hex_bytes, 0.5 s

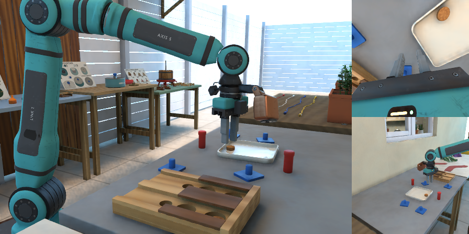R 156 229 846, 0 100 0, 73 1 68, 30. Camera 304, 0 19 98, 100 0 0

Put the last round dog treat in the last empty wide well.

A0CBB68A57F77F146CBA7
